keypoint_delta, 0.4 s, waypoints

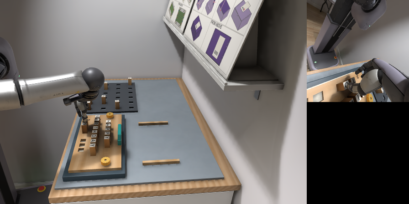R -241 458 741, 0 100 0, -60 0 80, 17, tips 13 18 105, 12 60 105, 6 37 63, -8 34 56. Base. Camera 552, 1 47 88, 100 -3 0

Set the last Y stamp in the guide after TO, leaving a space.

R477499561484501490516501513t500500500i500500500m500499500r500500500 B500500500
